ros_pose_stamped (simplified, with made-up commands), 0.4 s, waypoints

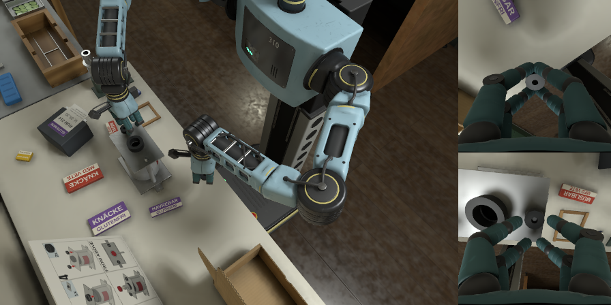R 487 -148 1015, 0 0 -100, 12 -99 0, 31, tips 18 -23 130, 19 24 131, -19 10 131, -19 -12 130. L 388 104 968, 0 0 -100, -64 -76 0, 0, tips 19 5 131, 19 -7 131, -19 -5 131, -19 8 131. Base. Camera 611 480 1839, -32 -39 -86, -81 59 3
right_pose: {position: {x: 0.4874, y: -0.1481, z: 1.0150}, orientation: {x: 0.998, y: 0.058, z: 0.000, w: 0.002}}
right_gripper: {position: 0.0308}
right_thumb: {thumb_x: 0.0178, thumb_y: -0.0232, thumb_z: 0.1301}
right_index: {index_x: 0.0186, index_y: 0.0238, index_z: 0.1305}
right_middle: {middle_x: -0.0186, middle_y: 0.0099, middle_z: 0.1307}
right_ring: {ring_x: -0.0186, ring_y: -0.0123, ring_z: 0.1304}
left_pose: {position: {x: 0.3879, y: 0.1039, z: 0.9678}, orientation: {x: 0.939, y: -0.343, z: -0.001, w: 0.000}}
left_gripper: {position: 0.0000}
left_thumb: {thumb_x: 0.0191, thumb_y: 0.0053, thumb_z: 0.1313}
left_index: {index_x: 0.0186, index_y: -0.0073, index_z: 0.1315}
left_middle: {middle_x: -0.0186, middle_y: -0.0053, middle_z: 0.1309}
left_ring: {ring_x: -0.0186, ring_y: 0.0079, ring_z: 0.1309}
base: {forward: 0.0000, left: 0.0000, turn_left: 0.000}

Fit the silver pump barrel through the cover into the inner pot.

right_pose: {position: {x: 0.4862, y: -0.1782, z: 1.0590}, orientation: {x: 0.999, y: -0.054, z: -0.001, w: 0.002}}
right_gripper: {position: 0.0396}
right_thumb: {thumb_x: 0.0181, thumb_y: -0.0277, thumb_z: 0.1312}
right_index: {index_x: 0.0186, index_y: 0.0272, index_z: 0.1306}
right_middle: {middle_x: -0.0186, middle_y: 0.0276, middle_z: 0.1311}
right_ring: {ring_x: -0.0186, ring_y: -0.0273, ring_z: 0.1314}
left_pose: {position: {x: 0.4537, y: 0.0336, z: 1.0195}, orientation: {x: 0.997, y: -0.076, z: 0.001, w: 0.000}}
left_gripper: {position: 0.0009}
left_thumb: {thumb_x: 0.0188, thumb_y: 0.0015, thumb_z: 0.1296}
left_index: {index_x: 0.0186, index_y: -0.0004, index_z: 0.1287}
left_middle: {middle_x: -0.0186, middle_y: -0.0005, middle_z: 0.1287}
left_ring: {ring_x: -0.0186, ring_y: 0.0031, ring_z: 0.1290}
base: {forward: 0.0008, left: 0.0000, turn_left: 0.000}
